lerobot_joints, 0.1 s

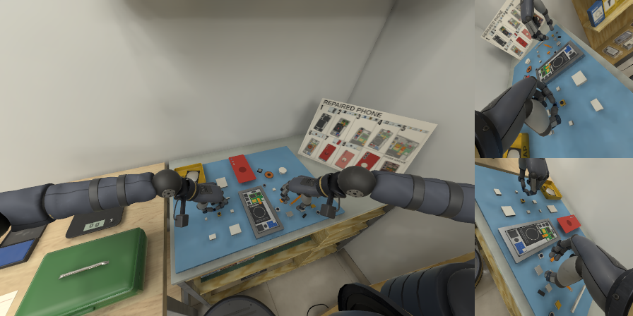R joints 92 93 -111 138 64 -42 19, 371 -278 969, 1 -1 -100, 83 56 0, 30, tips 15 25 125, 23 69 125, 6 70 125, -10 40 66, -22 39 60. L joints 83 33 -102 111 77 -40 -4, 433 -12 936, 6 -1 -100, -11 99 -1, 1, tips 17 -35 107, 19 -57 109, 7 -43 66, -10 -41 60, -21 -40 54. Torso joints 740. Base. Camera 131 -19 1457, 71 -18 -68, -24 -97 0
{"right_j1.pos": 92.1, "right_j2.pos": 93.1, "right_j3.pos": -110.8, "right_j4.pos": 138.3, "right_j5.pos": 63.9, "right_j6.pos": -42.1, "right_j7.pos": 18.9, "right_grip.pos": 31, "right_thumb_x.pos": 14.8, "right_thumb_y.pos": 24.6, "right_thumb_z.pos": 124.6, "right_index_x.pos": 23.4, "right_index_y.pos": 69.2, "right_index_z.pos": 125.2, "right_middle_x.pos": 6.3, "right_middle_y.pos": 69.6, "right_middle_z.pos": 124.9, "right_ring_x.pos": -9.6, "right_ring_y.pos": 40.4, "right_ring_z.pos": 66.3, "right_little_x.pos": -21.6, "right_little_y.pos": 39.2, "right_little_z.pos": 60.0, "left_j1.pos": 82.7, "left_j2.pos": 33.1, "left_j3.pos": -101.8, "left_j4.pos": 111.4, "left_j5.pos": 77.2, "left_j6.pos": -39.9, "left_j7.pos": -3.7, "left_grip.pos": 1, "left_thumb_x.pos": 17.4, "left_thumb_y.pos": -34.8, "left_thumb_z.pos": 106.5, "left_index_x.pos": 18.7, "left_index_y.pos": -57.2, "left_index_z.pos": 108.6, "left_middle_x.pos": 6.7, "left_middle_y.pos": -43.5, "left_middle_z.pos": 66.4, "left_ring_x.pos": -9.5, "left_ring_y.pos": -40.9, "left_ring_z.pos": 59.6, "left_little_x.pos": -21.3, "left_little_y.pos": -40.4, "left_little_z.pos": 53.8, "t1.pos": 740.3, "forward.pos": 0.0, "left.pos": 0.0, "turn_left.pos": 0.0}

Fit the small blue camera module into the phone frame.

{"right_j1.pos": 92.2, "right_j2.pos": 93.1, "right_j3.pos": -110.8, "right_j4.pos": 138.3, "right_j5.pos": 63.8, "right_j6.pos": -42.1, "right_j7.pos": 19.0, "right_grip.pos": 32, "right_thumb_x.pos": 15.4, "right_thumb_y.pos": 24.1, "right_thumb_z.pos": 123.9, "right_index_x.pos": 23.4, "right_index_y.pos": 69.3, "right_index_z.pos": 125.2, "right_middle_x.pos": 6.3, "right_middle_y.pos": 69.7, "right_middle_z.pos": 124.9, "right_ring_x.pos": -9.6, "right_ring_y.pos": 40.4, "right_ring_z.pos": 66.4, "right_little_x.pos": -21.5, "right_little_y.pos": 39.3, "right_little_z.pos": 60.1, "left_j1.pos": 83.2, "left_j2.pos": 22.4, "left_j3.pos": -101.2, "left_j4.pos": 107.1, "left_j5.pos": 69.3, "left_j6.pos": -44.5, "left_j7.pos": 5.7, "left_grip.pos": 0, "left_thumb_x.pos": 18.1, "left_thumb_y.pos": -38.1, "left_thumb_z.pos": 104.6, "left_index_x.pos": 19.0, "left_index_y.pos": -54.1, "left_index_z.pos": 106.6, "left_middle_x.pos": 6.6, "left_middle_y.pos": -43.5, "left_middle_z.pos": 66.3, "left_ring_x.pos": -9.6, "left_ring_y.pos": -41.1, "left_ring_z.pos": 59.5, "left_little_x.pos": -21.0, "left_little_y.pos": -39.9, "left_little_z.pos": 54.3, "t1.pos": 740.3, "forward.pos": 0.0, "left.pos": 0.0, "turn_left.pos": 0.0}
